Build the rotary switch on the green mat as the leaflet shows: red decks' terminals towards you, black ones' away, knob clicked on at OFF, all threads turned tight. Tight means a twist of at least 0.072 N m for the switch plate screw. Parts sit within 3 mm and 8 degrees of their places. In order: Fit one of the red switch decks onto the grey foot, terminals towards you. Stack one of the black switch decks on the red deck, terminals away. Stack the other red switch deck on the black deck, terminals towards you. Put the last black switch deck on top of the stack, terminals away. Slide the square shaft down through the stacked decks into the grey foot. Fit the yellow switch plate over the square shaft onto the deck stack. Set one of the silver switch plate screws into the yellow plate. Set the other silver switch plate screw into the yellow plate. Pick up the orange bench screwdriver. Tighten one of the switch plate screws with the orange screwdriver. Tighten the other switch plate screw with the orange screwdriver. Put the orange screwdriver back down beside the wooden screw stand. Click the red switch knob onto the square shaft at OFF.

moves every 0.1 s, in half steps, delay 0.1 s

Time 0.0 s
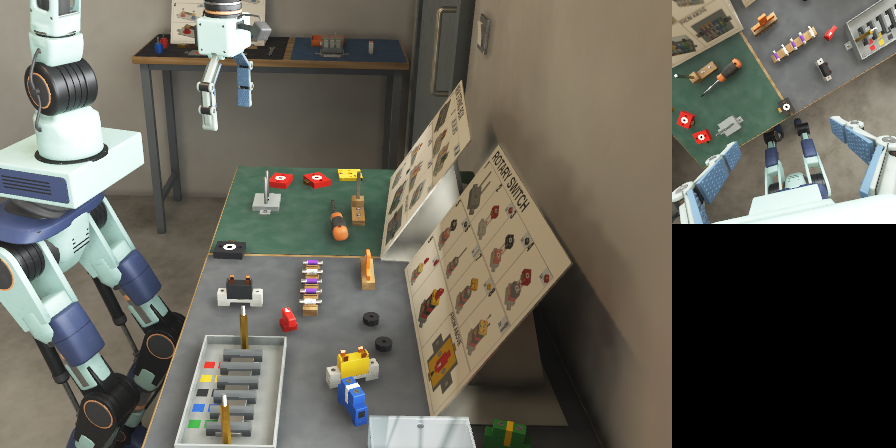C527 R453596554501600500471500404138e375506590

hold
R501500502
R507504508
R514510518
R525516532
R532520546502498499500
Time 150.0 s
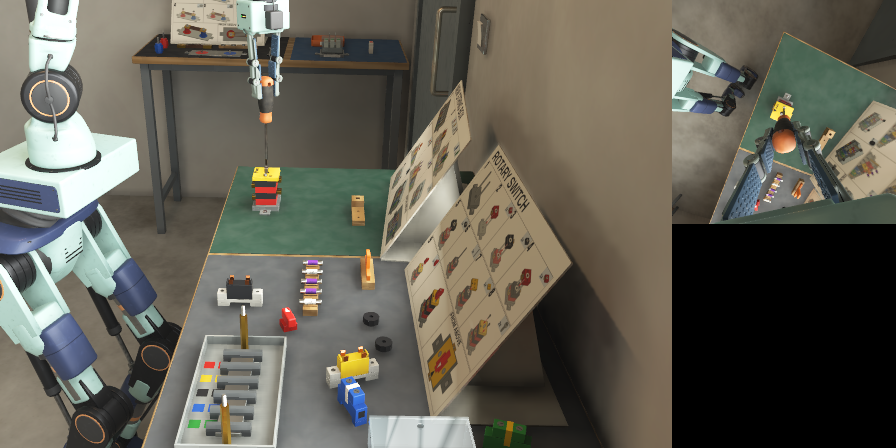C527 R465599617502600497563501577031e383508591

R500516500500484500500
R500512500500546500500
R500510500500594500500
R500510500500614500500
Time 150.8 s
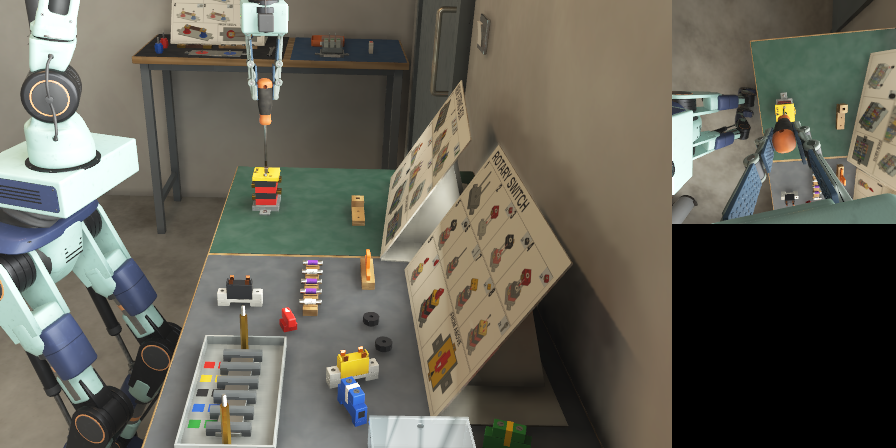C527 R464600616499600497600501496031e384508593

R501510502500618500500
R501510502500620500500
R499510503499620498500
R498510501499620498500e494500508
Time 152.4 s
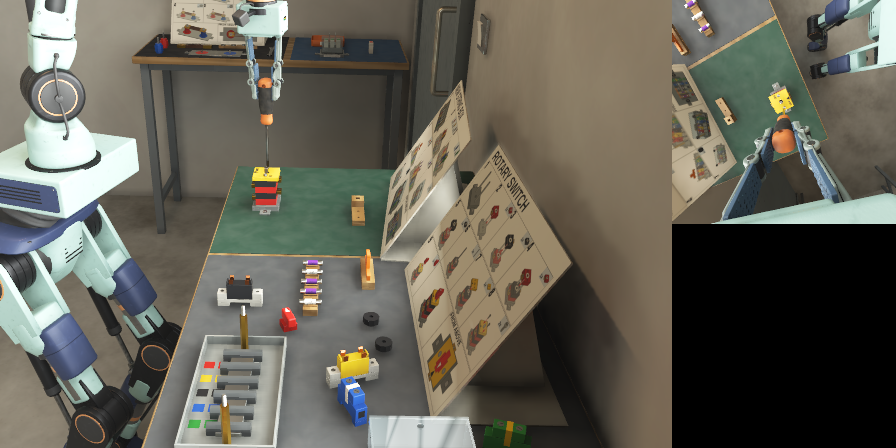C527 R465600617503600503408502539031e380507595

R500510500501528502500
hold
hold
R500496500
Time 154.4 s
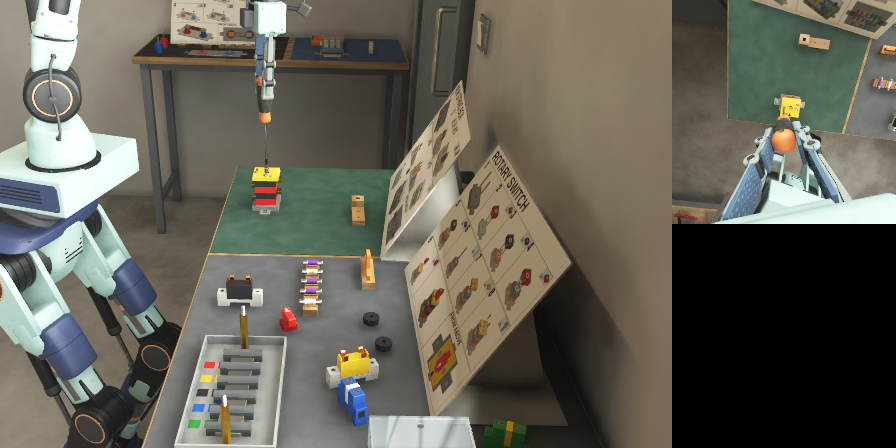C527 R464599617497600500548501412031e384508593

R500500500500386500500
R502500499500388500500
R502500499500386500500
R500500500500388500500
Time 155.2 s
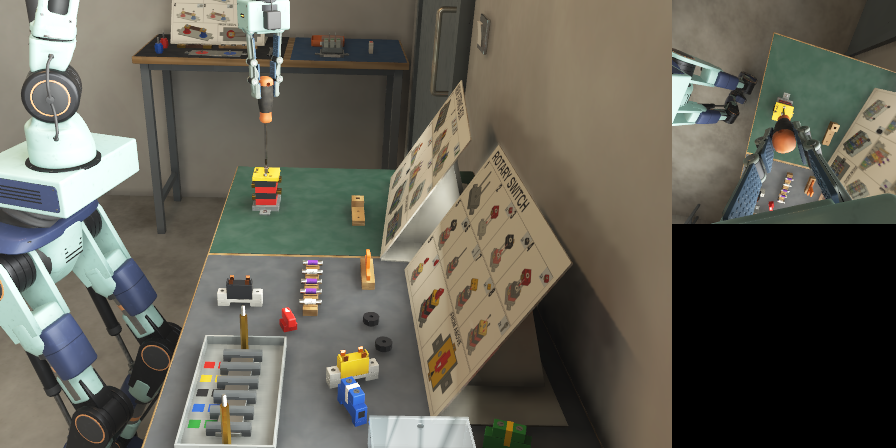C527 R464599617501600497580501561031e383508592

R500514500500484500500
R500510500500544500500
R497506499500592500500
R497506499501614502500
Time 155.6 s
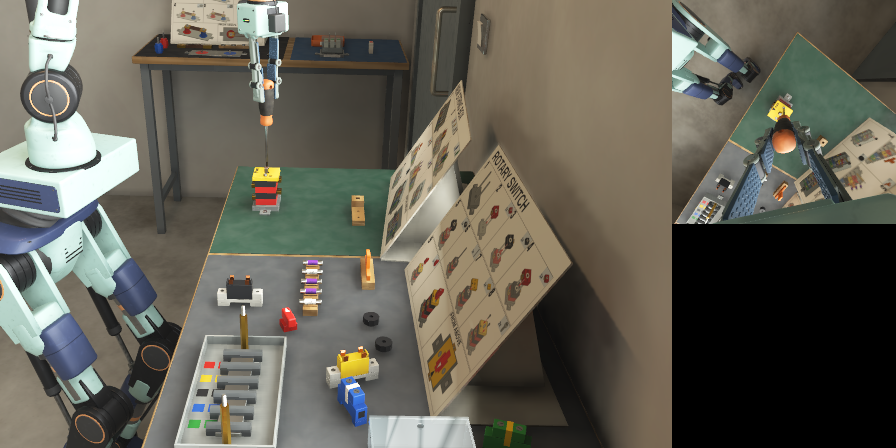C527 R464601617502600497576500565031e383508592

R499506498501620502500
R498506501501618502500
R496506501500618500500
R496504501500618500500
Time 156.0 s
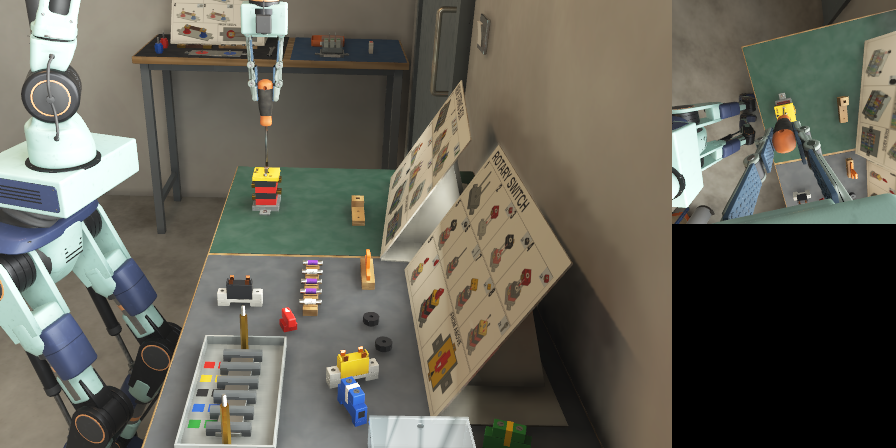C527 R464601616499600497599500483031e384508593

R498504501501620502500
R501504502501618502500
R499504503501618502500
R499504503500618500500e495500510
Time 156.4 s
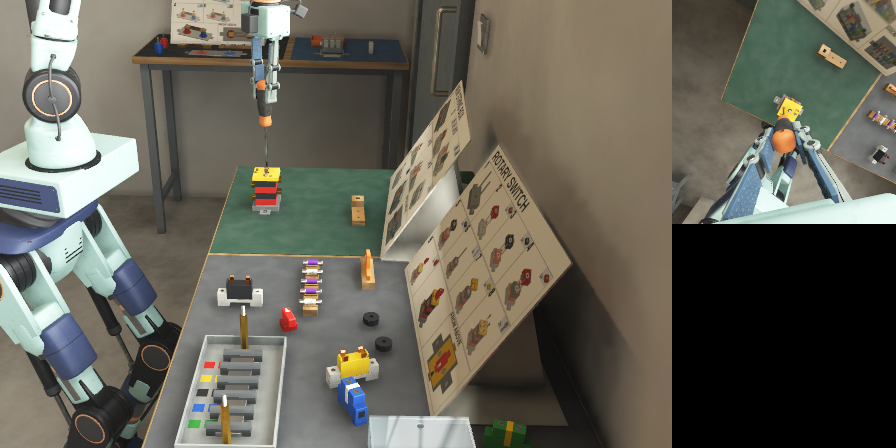C527 R464601617498600499559501419031e385508593

R499504503500618500500
R499504503500618500500
R501504502500620500500
R501504502500618500500
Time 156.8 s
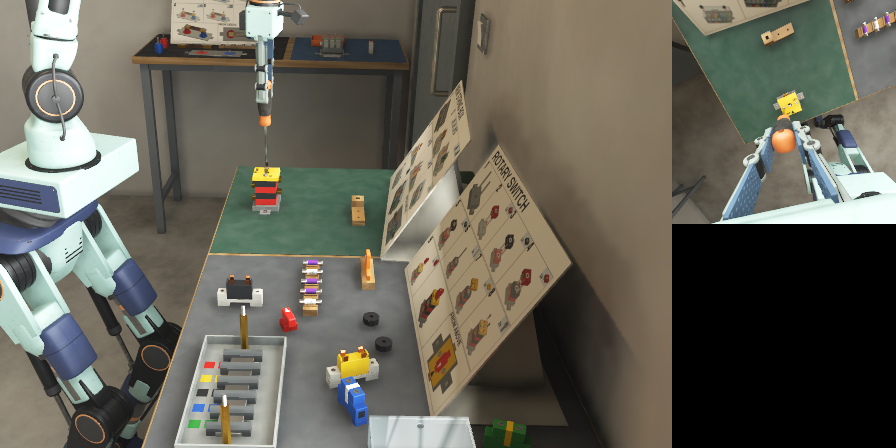C527 R464601617498600502465501406031e383508595

R501504502500618500500
R500504500500618500500
R500504500500618500500
R502504499500618500500
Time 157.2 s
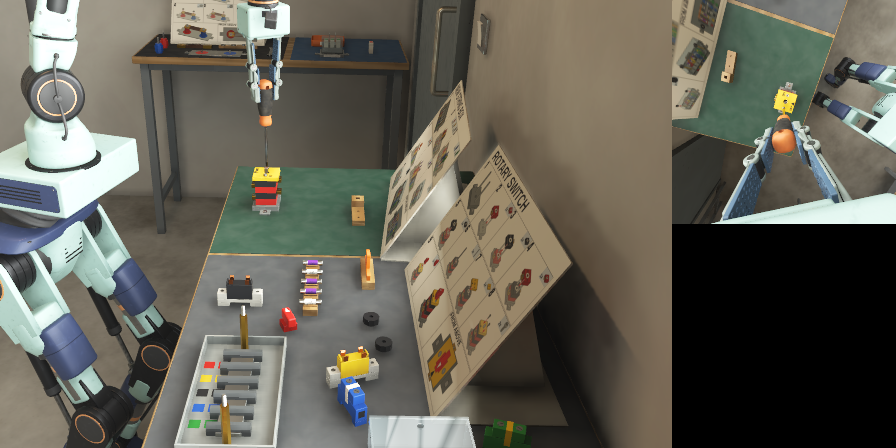C527 R464601617501600503405502468031e382508595

R502504499500620500500
R502504499500618500500
R500504500500608500500
R500504500500570500500
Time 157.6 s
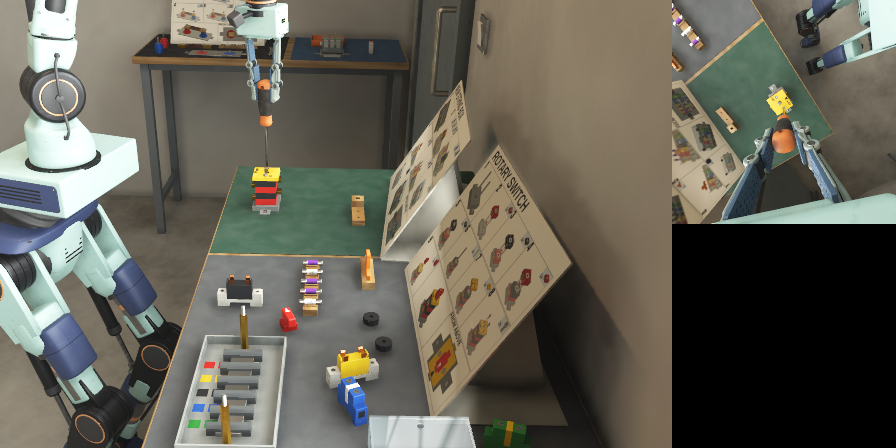C527 R464601617503600503410501543031e381508595

hold
hold
hold
R501494502
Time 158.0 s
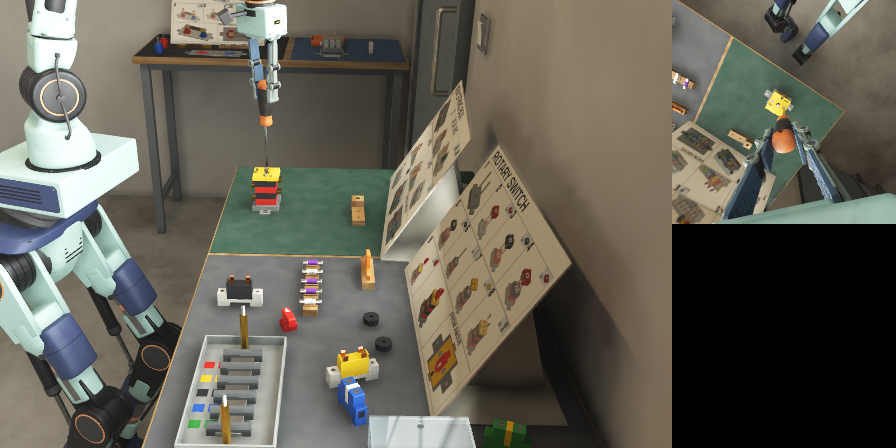C527 R464601617504600502427501568031e380507595

R500486500498494501500
R500486500498454501500
R498494501500410500500
R498500501501390502500
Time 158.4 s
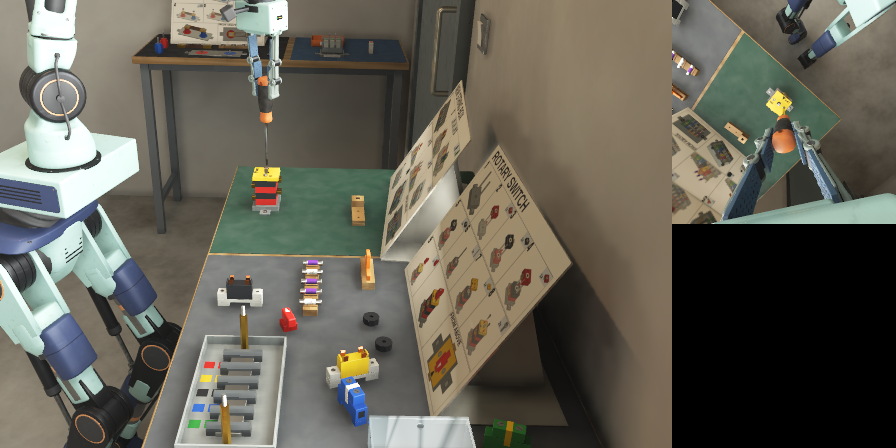C527 R464599617503600502413502549031e380507595

R498500501501386502500
R500500500502386499500
R500500500502388499500
R499500498500388500500
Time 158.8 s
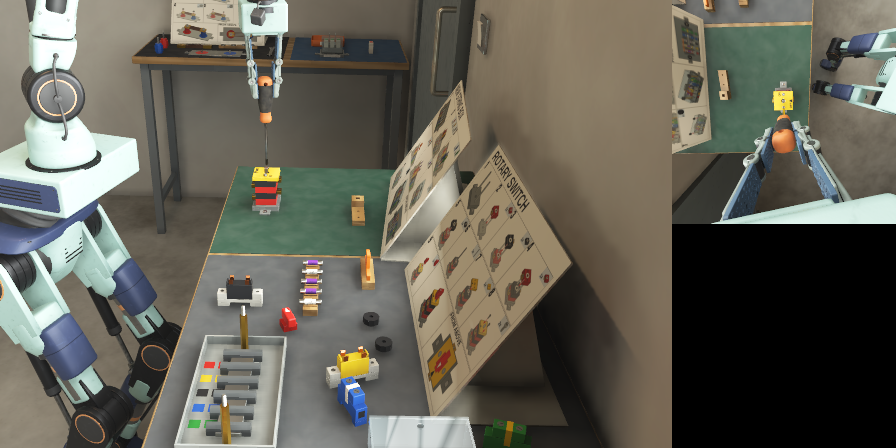C527 R464599617501600504406502467031e381508594

R499500498500386500500
R497498499500386500500
R500498500500386500500
R500500500500386500500e506502506
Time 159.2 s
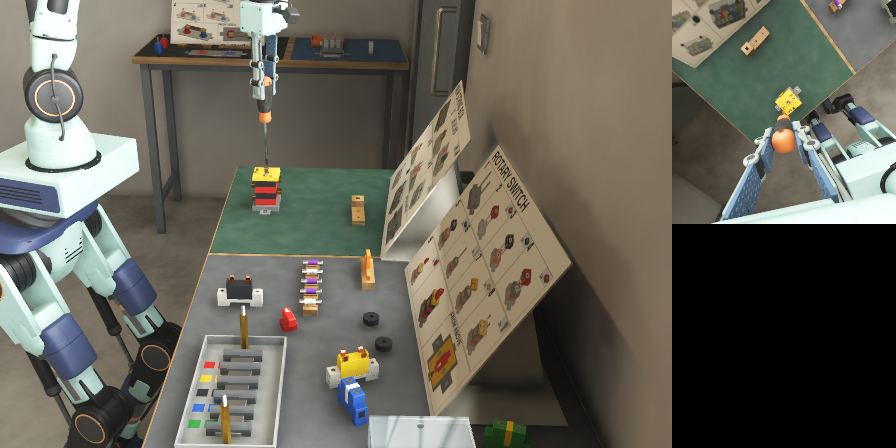C527 R464599617498600502474502404031e383508594

R499500498500386500500
R499500498500386500500
R501500497500386500500
R502500499500388500500
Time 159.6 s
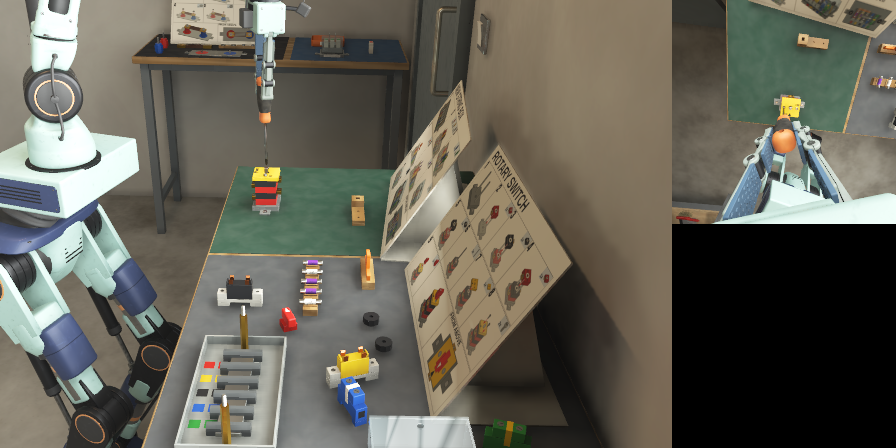C527 R464599617497600500546501411031e384508594

R502500499500386500500
R500500500500386500500
R500500500500386500500
R500498500500388500500
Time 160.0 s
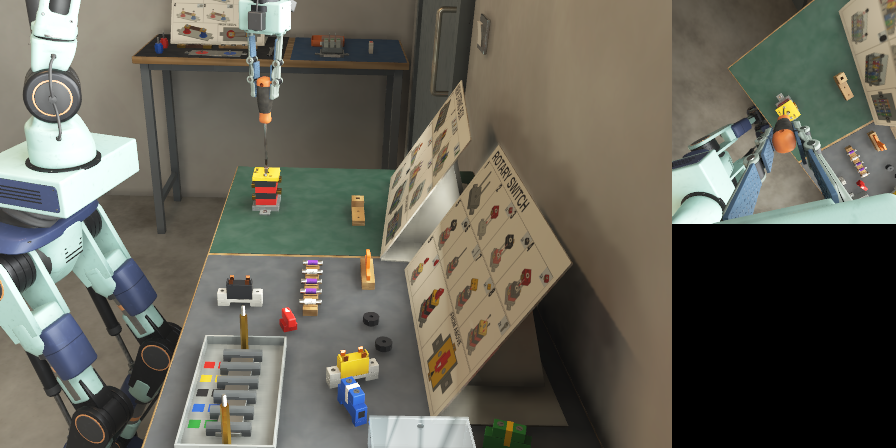C527 R464599617499600498597501478031e384508593

R502498499500386500500
R503500501500386500500
R503502501500394500500
R500508500500434500500
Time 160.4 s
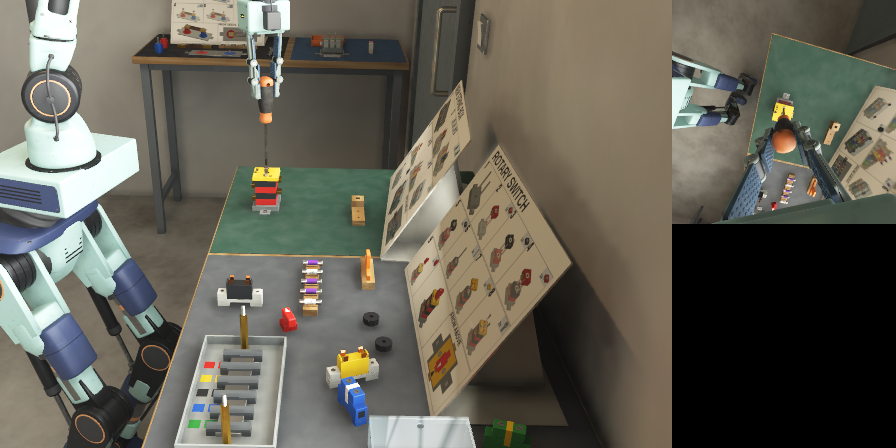C527 R464599617501600497581501558031e383508592

R498516501500484500500
R500512500500544500500
R497504499500592500500
R497504499500614500500
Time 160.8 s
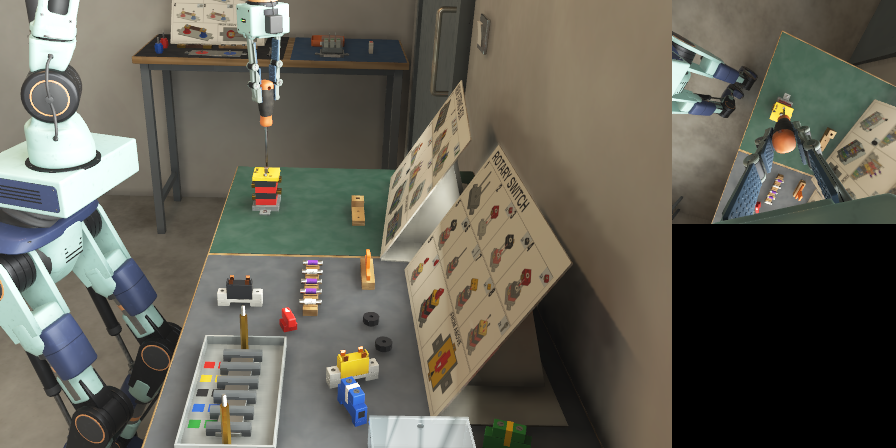C527 R464601617501600497589500545031e383508592

R498504501501618502500
R500504500501618502500
R498504501501618502500e504502513
R498504501500620500500
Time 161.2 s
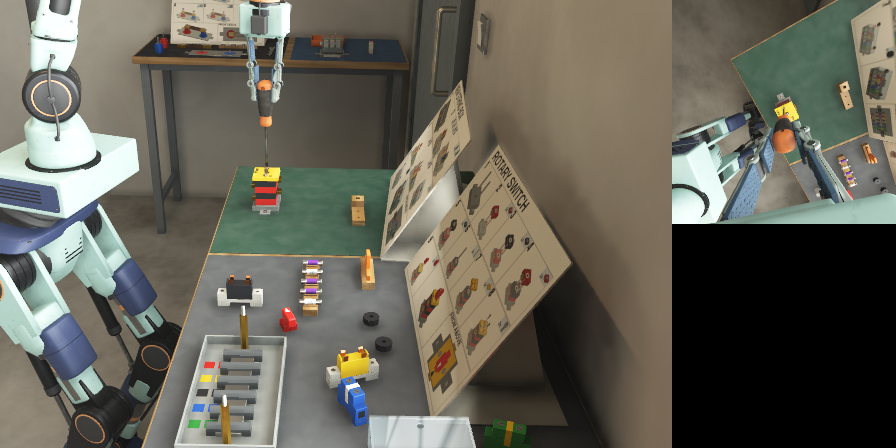C527 R464601616498600498592501460031e384508594

R497504503500620500500
R499504503501620502500
R498504501501618502500
R499504503500620500500
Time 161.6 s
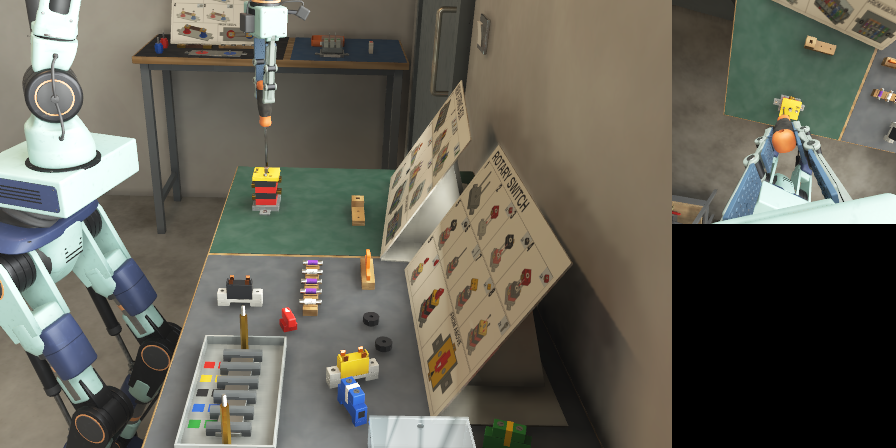C527 R464601617497600500527501404031e384508595

R499504503500618500500
R501504502501620502500
R501504502503620501500
R501504502500618500500
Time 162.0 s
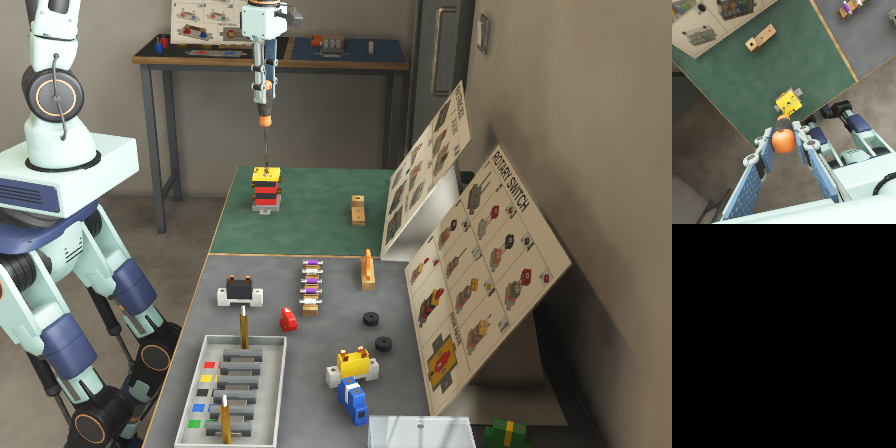C527 R464601617498600503443501418031e383508595

R499504503500618500500
R501504502500620500500
R502502499500620500500
R502502499500620500500
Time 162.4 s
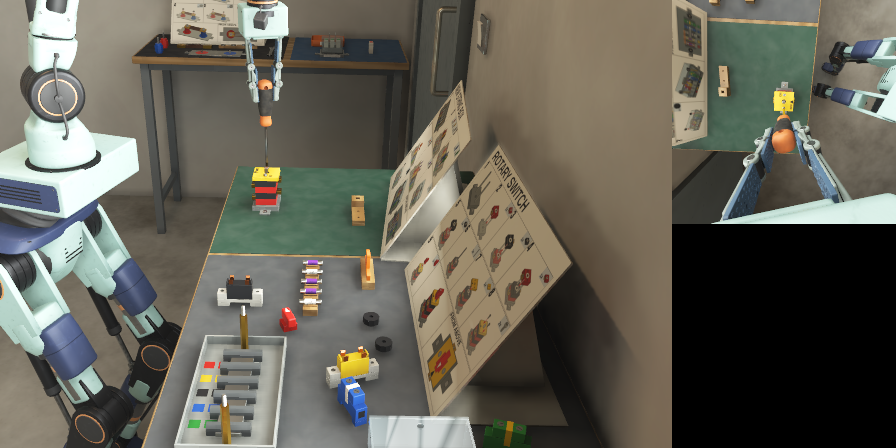C527 R464601617501600503402502480031e382508595

R502502499500620500500
R500502500500618500500
R500502500500608500500
R500502500500568500500
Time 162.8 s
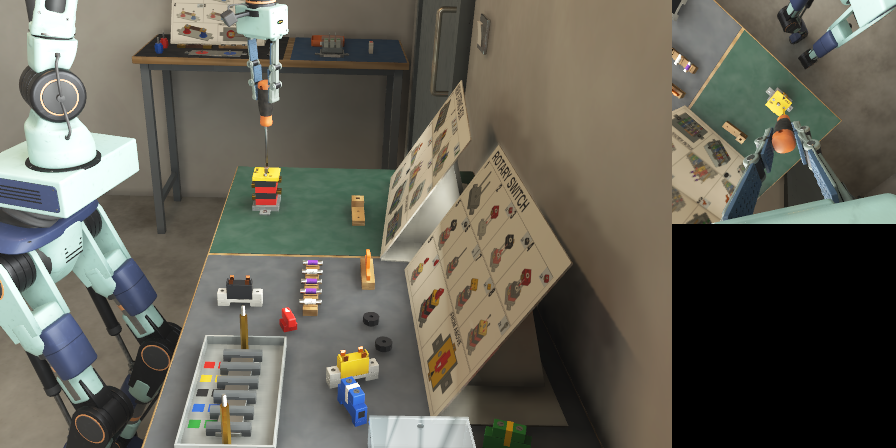C527 R464601617503600502423501564031e380507595

R500502500500524500500
hold
hold
R500494500
R500486500500492500500
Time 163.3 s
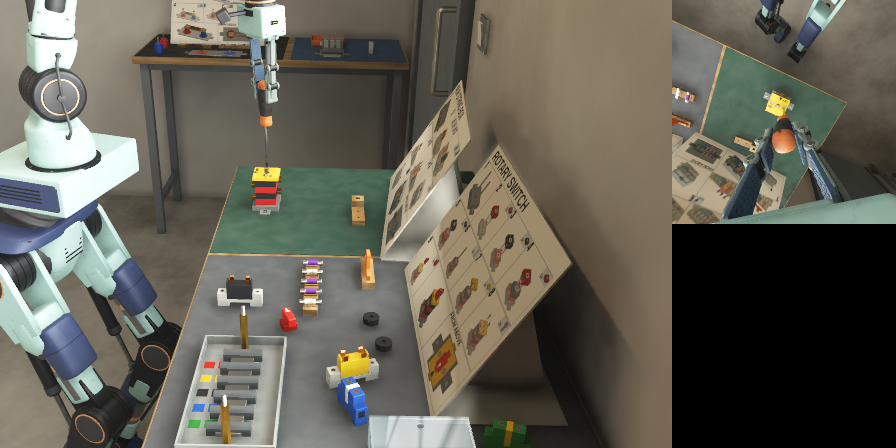C527 R464601617504600501437501578031e380507595

R500484500500450500500
R500492500500406500500
R500500500501386502500
R498500501501382502500
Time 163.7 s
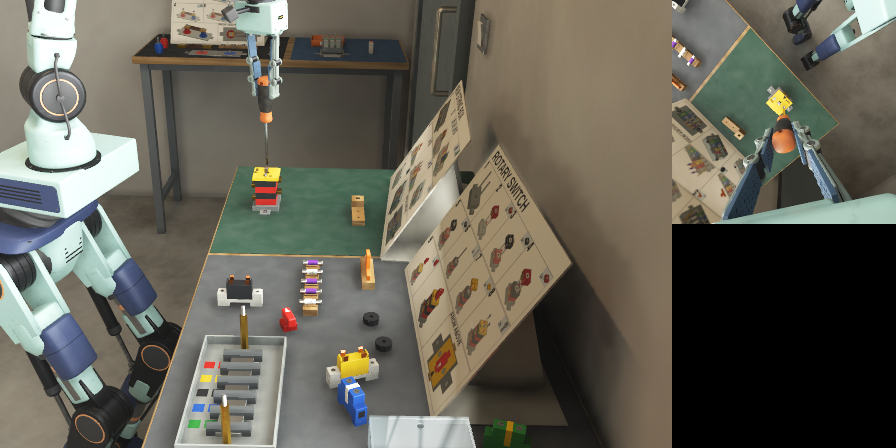C527 R464599617503600503408502540031e380507595

R498500501500380500500
R500500500500380500500
R500500500500380500500
R500500500500380500500e506502506
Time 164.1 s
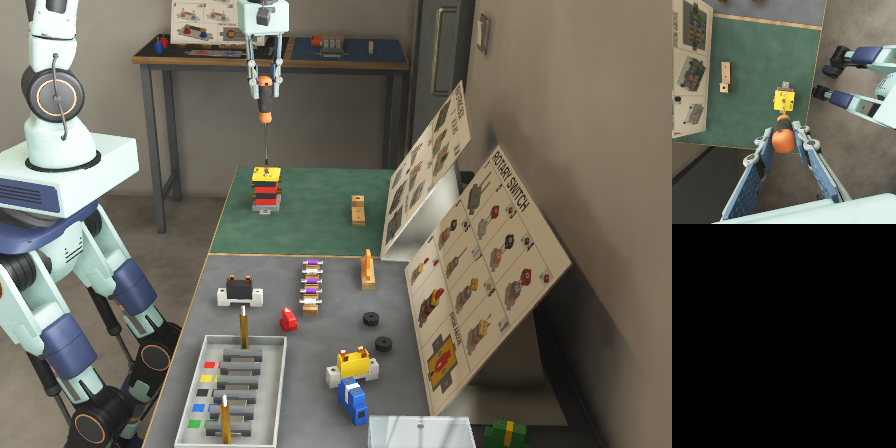C527 R464599617500600503417501444031e382508594

R497498499500382500500
R497500499500380500500
R501500497500382500500
R501500497501382502500
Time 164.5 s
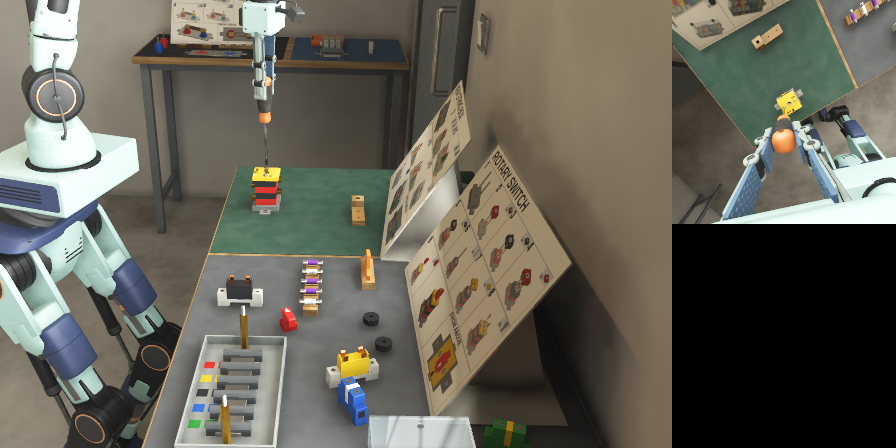C527 R464599617498600502482501402031e383508595

R499500498501382502500
R500502500500390500500
R500508500500430500500
R500514500500482500500
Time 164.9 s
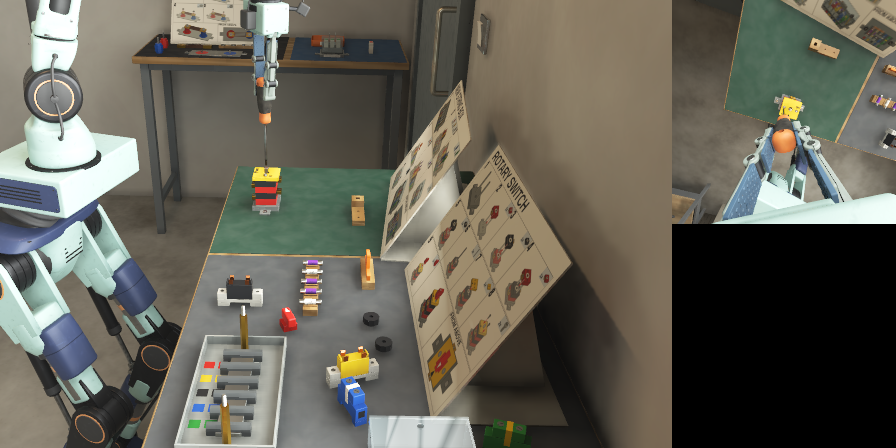C527 R464600617497600499562501421031e384508594

R500512500500536500500
R500508500499576498500
R500508500500592500500
R501508502500596500500
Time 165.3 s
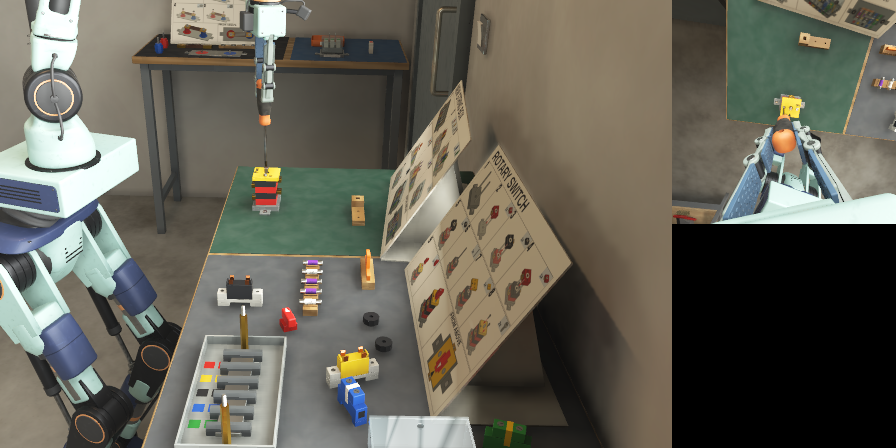C527 R464601617497600500531501405031e384508594

R501508502500598500500
R499506503500590500500
R498504501500556500500
R498504501500522500500
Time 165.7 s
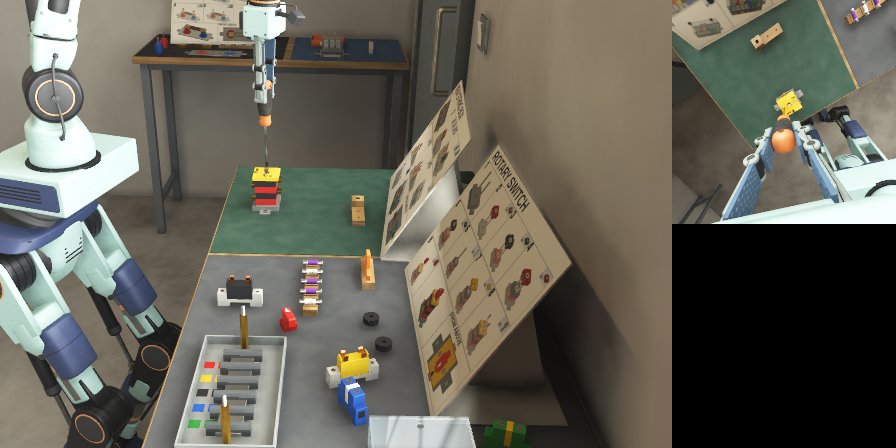C527 R464601617498600502466501406031e384508595

R500504500
hold
R500504500501506502500
R500504500501540502500
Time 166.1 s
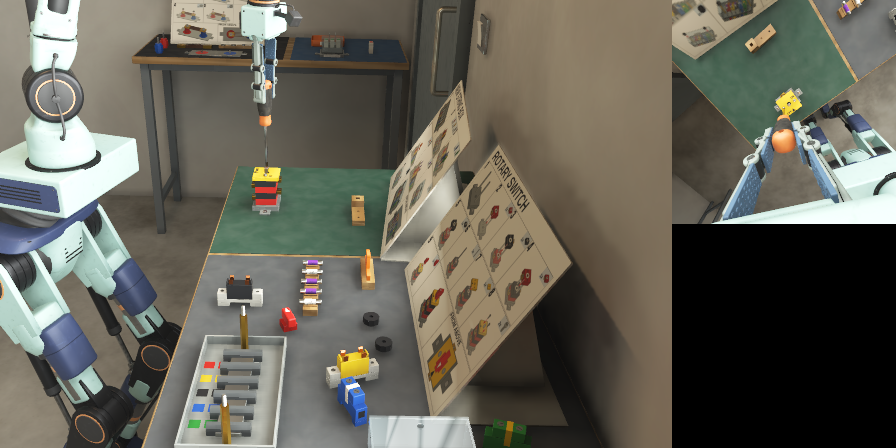C527 R464601617498600502461501408031e383508595

R501504502500576500500
R501504502500592500500
R501504502500596500500
R500502500500596500500
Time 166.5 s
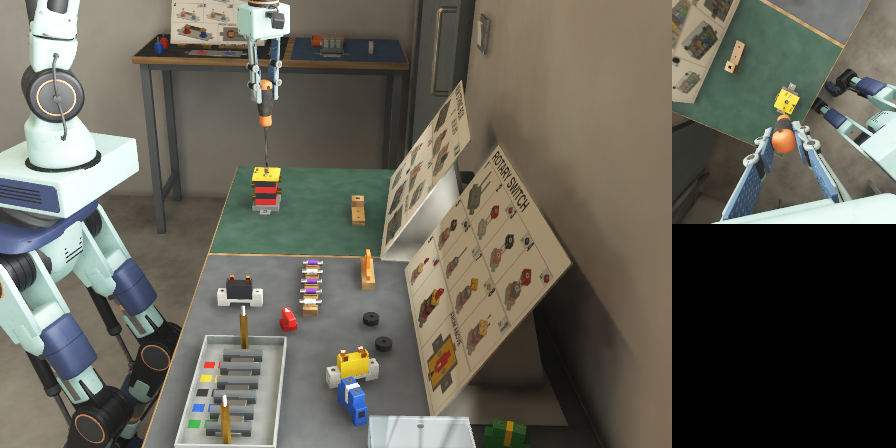C527 R464601617500600503414501449031e382508595

R500502500500590500500
R500502500500556500500
R500502500500522500500
hold
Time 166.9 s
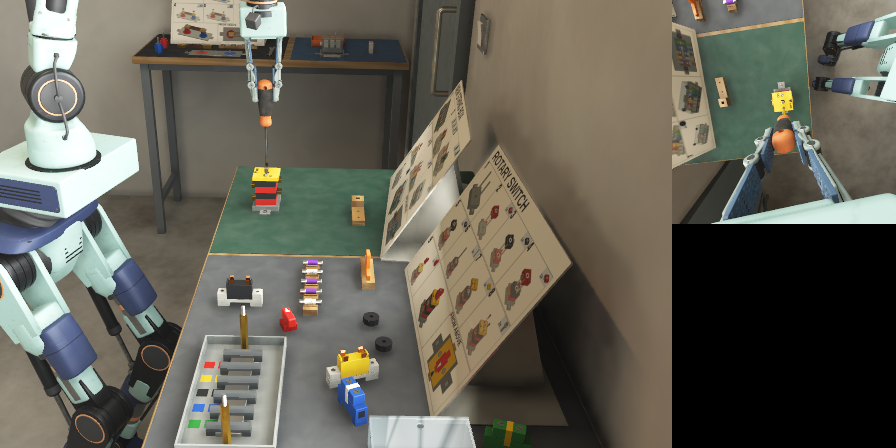C527 R464601617501600503401502488031e381508595

hold
R500502500500538500500
R500502500500568500500
R500502500500550500500
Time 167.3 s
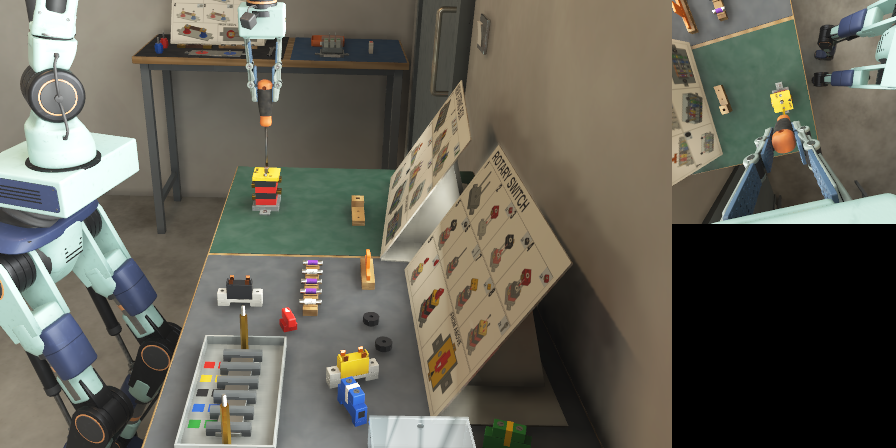C527 R464601617502600503400502506031e381508595

hold
hold
hold
R500488500
R503474497503502501500
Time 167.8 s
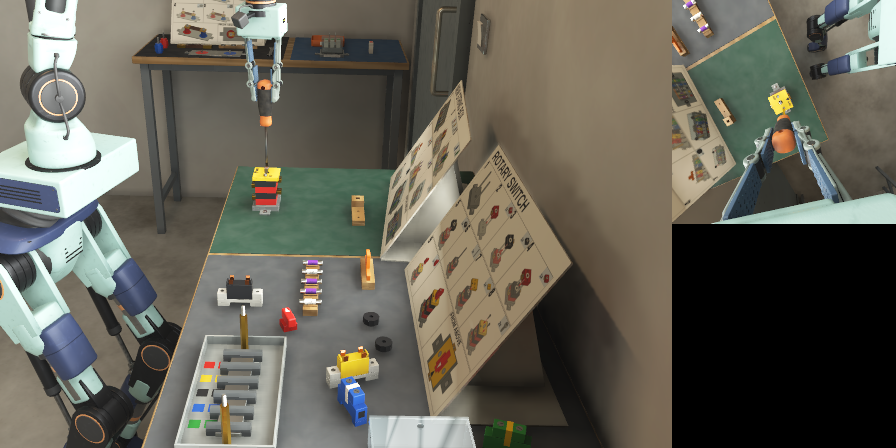C527 R464601617503600503402502519031e381507595

R521458489507498502500e508502506
R543448477515494501500
R571482467524486502500
R596504453530480500500
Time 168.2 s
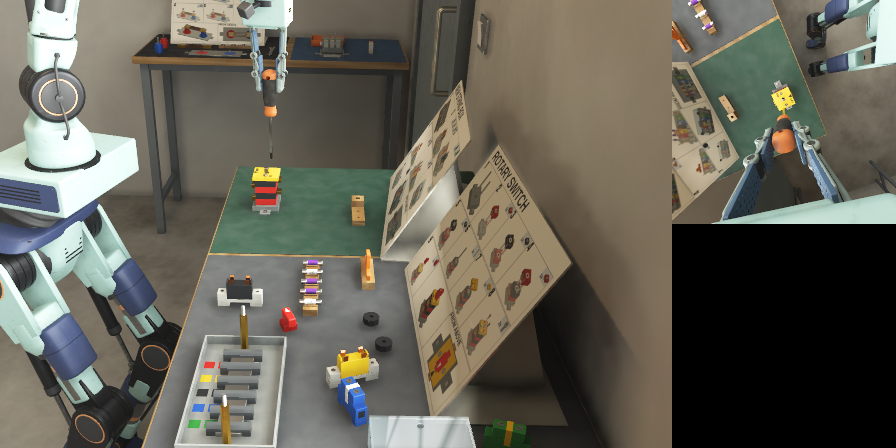C527 R469594615502600509402500518031e383508595

R605512448534478499500
R603514448533478497505
R598528452532480495500
R589546457530484494500
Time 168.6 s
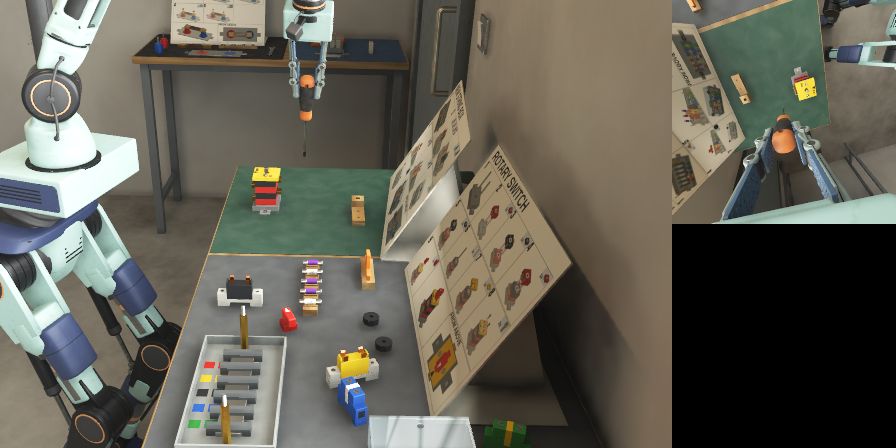C527 R493596603497594534400497499031e412521591

R562576471520490495500
R533598485509494497500
R510598499
R502584499
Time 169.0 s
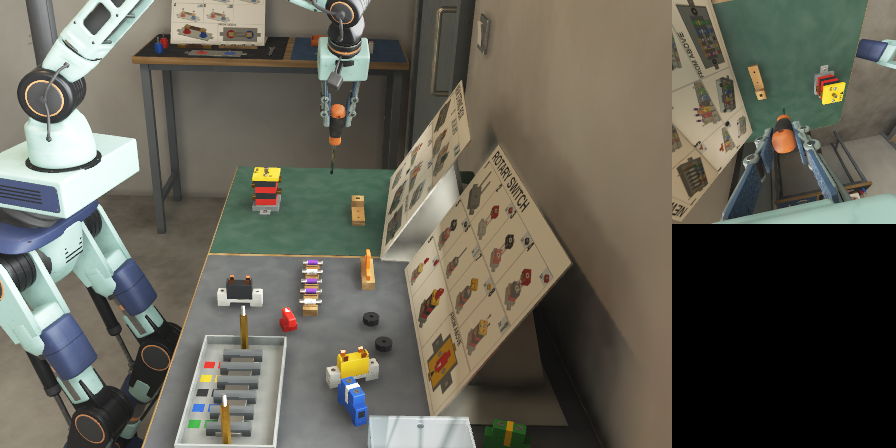C527 R504611597496589546400500492031e424530586

R497560499
R499542492497500499500
R502536468487500498500
R504544444478500499500
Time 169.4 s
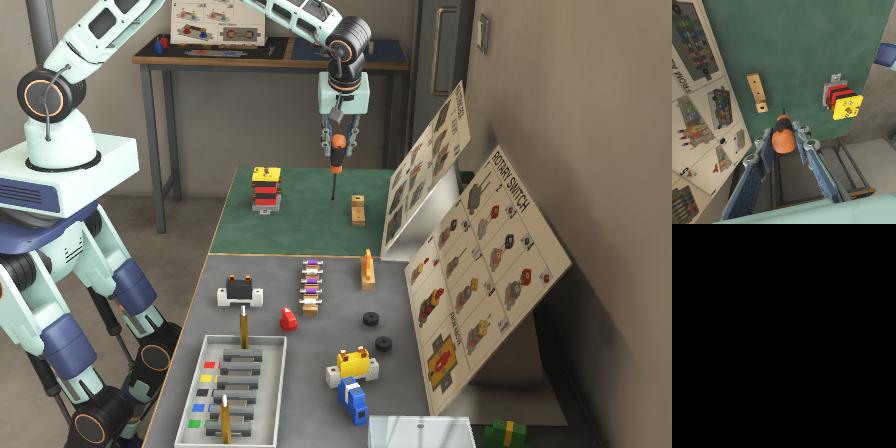C527 R505626595497590545400501491031e427534586

R507560432470500498500e515518518
R507574432465500497500e516520528
R506582443465500497500
R503582453467500496500
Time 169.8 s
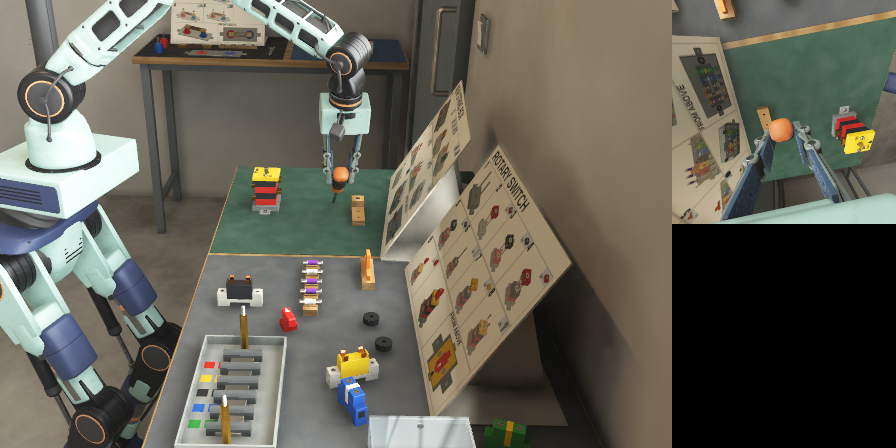C527 R506639581498597525400501491032e431538590

R503572465472500497500
R502554480478500499500
R501542489485500499500
R500534494487500498500
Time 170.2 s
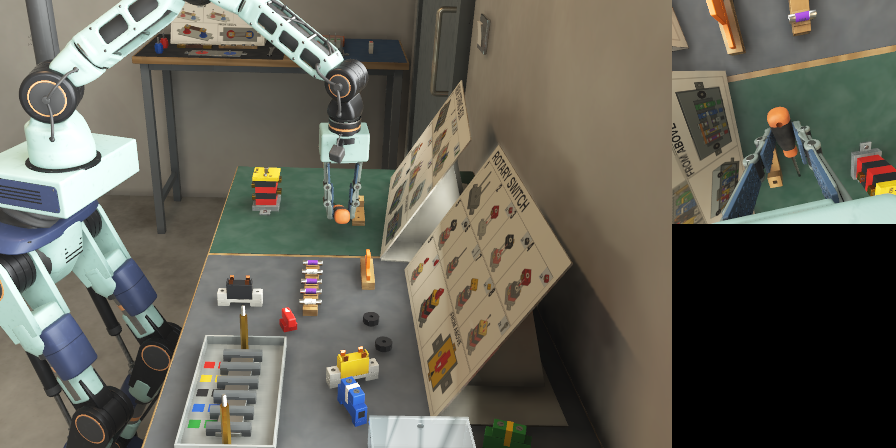C527 R507654575500600508400500491032e434542595

R501528496489500498500
R499524498491500499500
R499516498
hold
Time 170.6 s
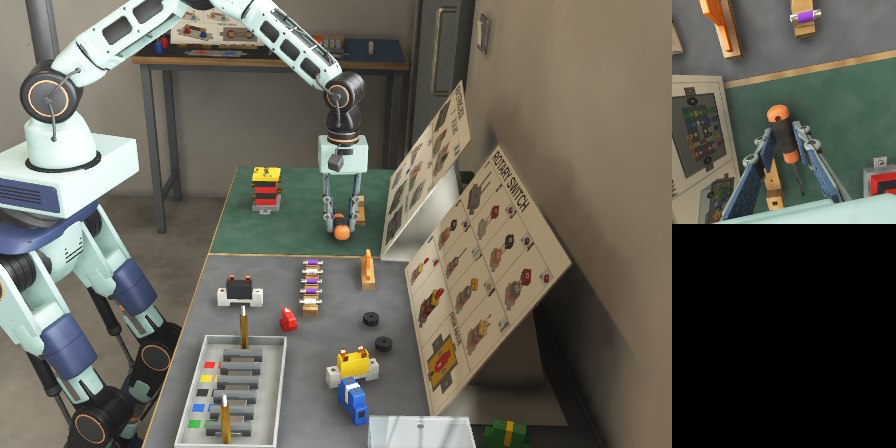C527 R507659574501600501400501492032e435544597

hold
R500502500498500501514
hold
hold
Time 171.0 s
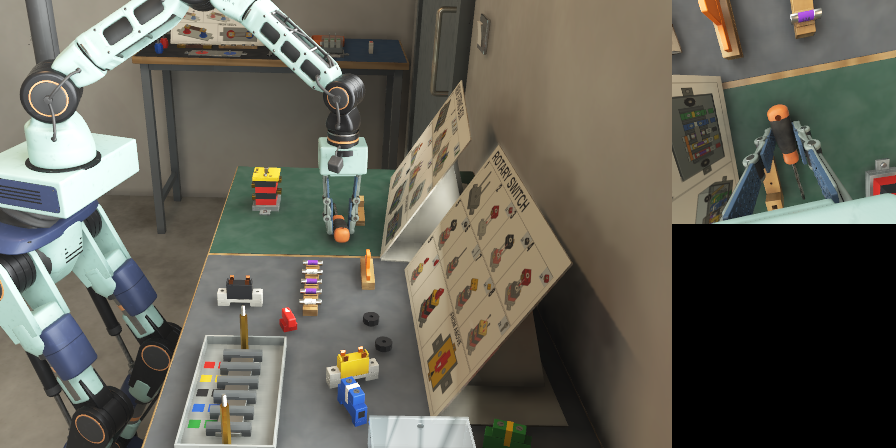C527 R507660574501600501400501491034e435544598

hold
R500490500
R500472500
R499444498
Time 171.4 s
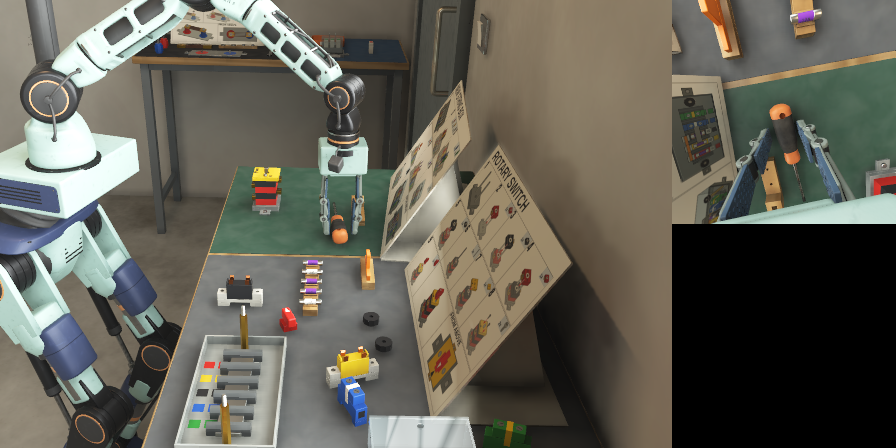C527 R507658574500600500400500491046e434543598

R500414494500504500500
R495404474500516500483
R487414443500534500500
R479442414501550502500
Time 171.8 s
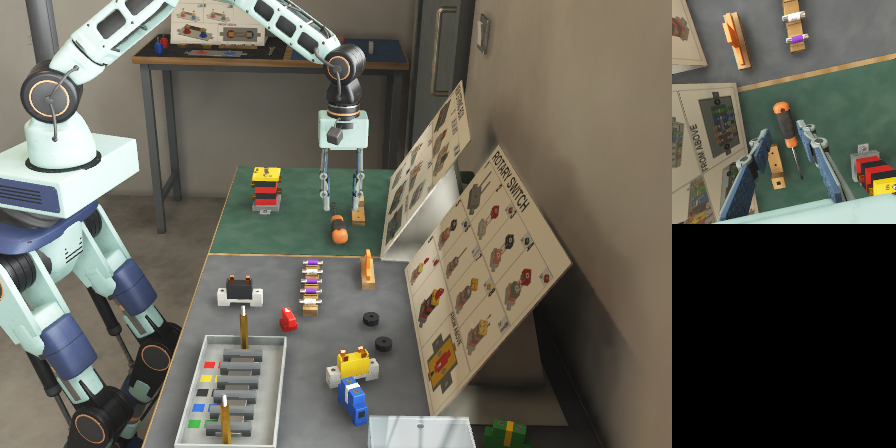C527 R506640570501600500400501500042e428535596

R475472395501562502500
R474494386500568500500
R473502383500570500500
R472502381500570500500e519518464
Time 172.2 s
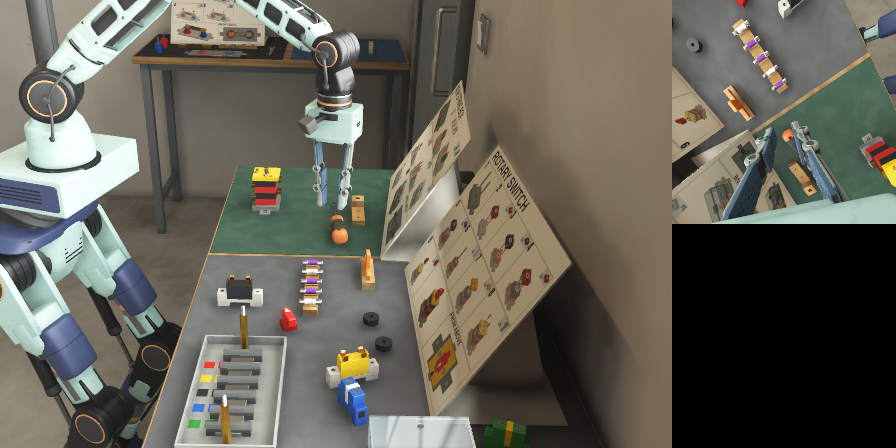C527 R501634551501600501408501540028e428535590

R473502383498570501500
R473502384499568503500
R473500384500568500500
R473500382500570500500
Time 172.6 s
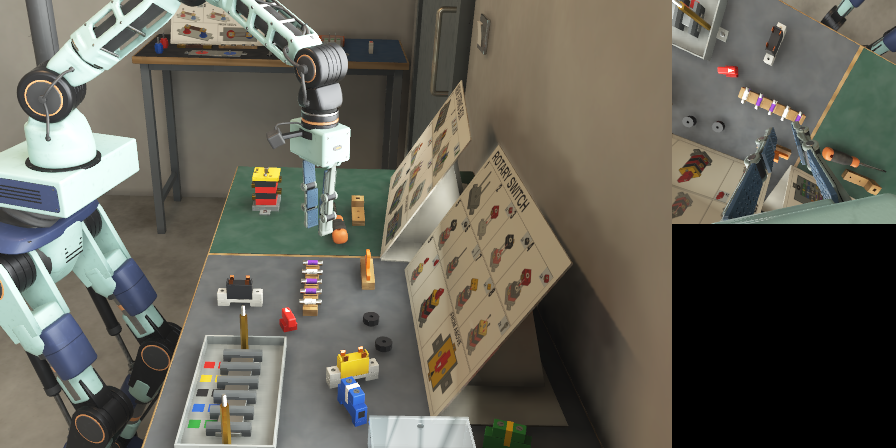C527 R495635525500600500441500581028e432539581

R471500383498570501500
R475520396498562501500
R480550416500550500500
R488562447500532500500
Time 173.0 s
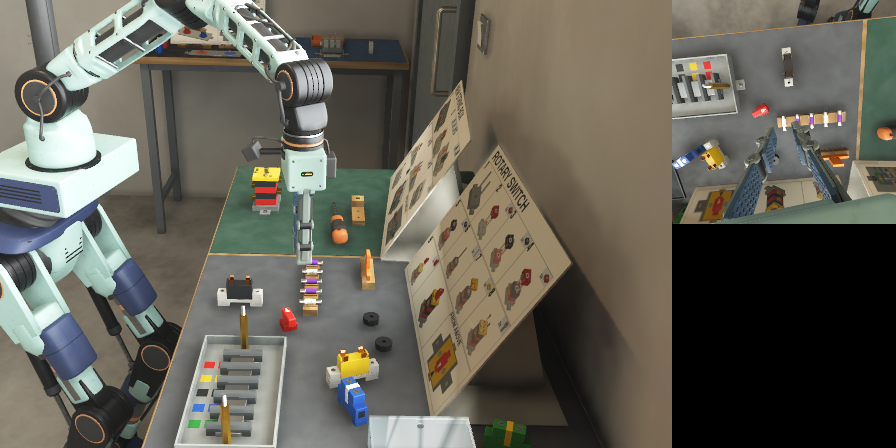C527 R488636500500600501488499599028e436547567

R497554478
R499534498497502499500
hold
hold
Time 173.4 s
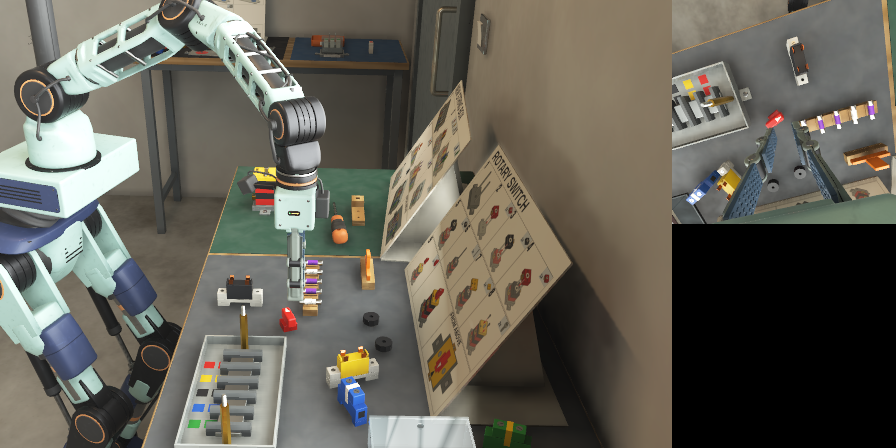C527 R487648493500600501503499600028e438554562

hold
hold
R500500500500486500500
R499500498500470500500
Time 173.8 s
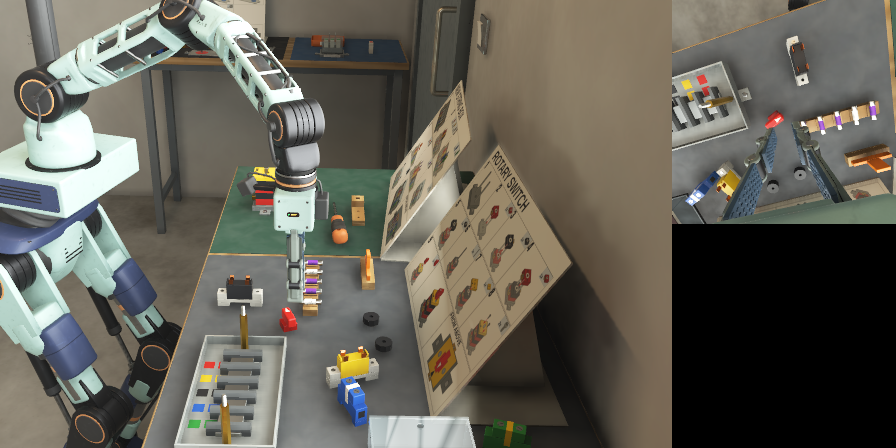C527 R487648493500600500503500600029e438554562

R499500496500450500500
R496500495500434500500
R497500497499426498500
R496500495499422498500e490490491
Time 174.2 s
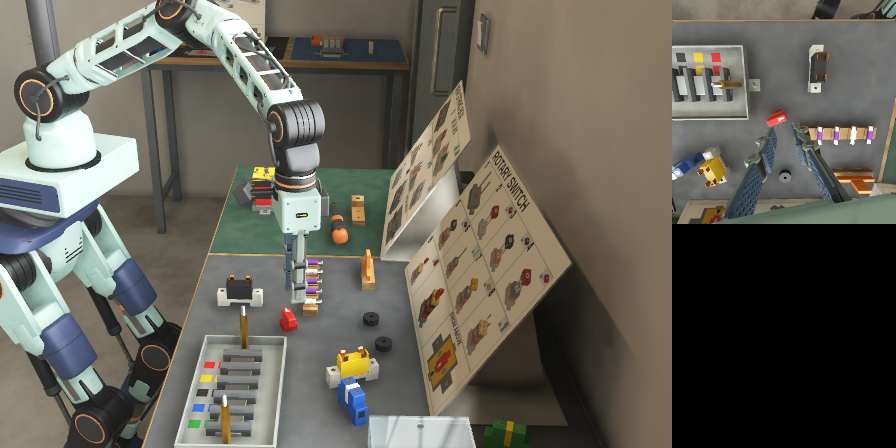C527 R486648492500600500461500592028e436551560

R494500496500422500500
R497502497500422500500
R496500495500422500500
R496498495500422500500
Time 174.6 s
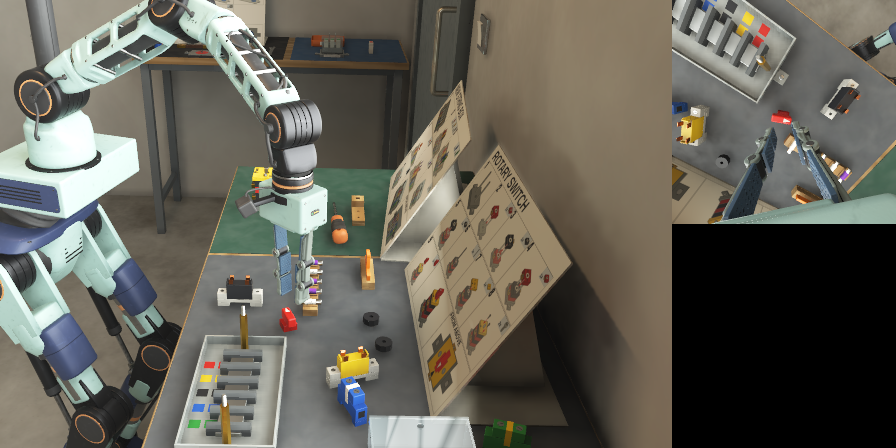C527 R486648492501600500421500561028e434550558

R497500497502422499500
R497500497502422499500
R496500495500424500500
R496500495499428498500
